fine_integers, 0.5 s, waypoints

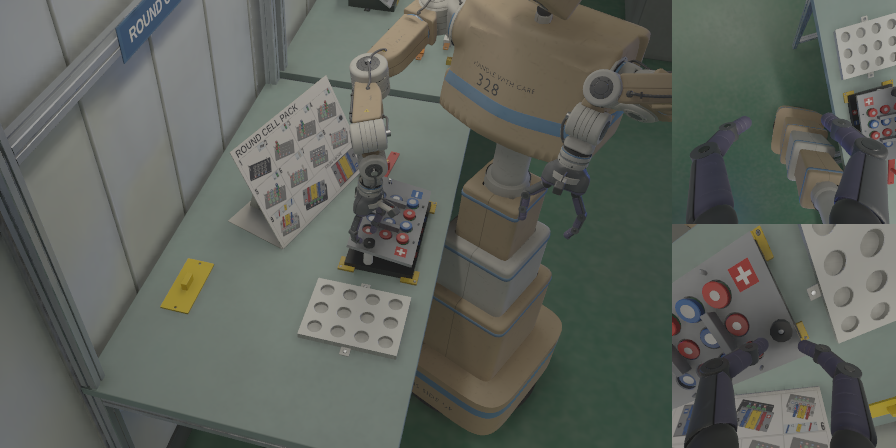R 468 -133 118, 2 -1 -100, 100 -4 2, 34, tips 0 -26 146, 0 24 146. L 361 261 334, 24 -1 -97, 22 -97 6, 83, tips 0 52 146, 0 -47 147. Base. Camera 1437 609 1369, -53 -46 -71, -66 75 0
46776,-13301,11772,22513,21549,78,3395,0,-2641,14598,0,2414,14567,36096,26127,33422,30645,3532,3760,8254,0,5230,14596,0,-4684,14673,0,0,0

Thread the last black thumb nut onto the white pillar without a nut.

41006,-21983,14894,17331,24325,996,4014,0,-2966,14556,0,2801,14673,36045,25951,33476,30664,3530,3769,5528,0,3792,14595,0,-3146,14673,-11,-8,2
